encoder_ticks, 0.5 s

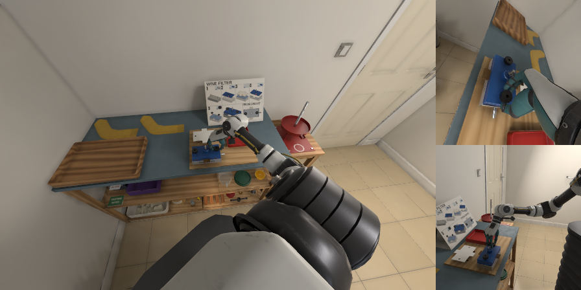R joints 7 41 93 64 -70 -39, 450 -389 893, -1 0 -100, 78 63 0, 30, tips 14 23 124, 24 69 125, 7 68 125, -11 43 56, -22 42 51. Torso joints 440. Base. Head -41 50. Camera 52 -56 1539, 49 -42 -77, -65 -76 0
2124,2513,3112,2771,1254,1606,30,14,23,124,24,69,125,7,68,125,-11,43,56,-22,42,51,440,0,0,2048,1585,2614

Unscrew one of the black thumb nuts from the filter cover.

2048,2350,3228,2191,1276,2318,37,15,20,124,24,72,125,7,73,125,-10,41,63,-21,39,57,440,0,0,2048,1585,2614
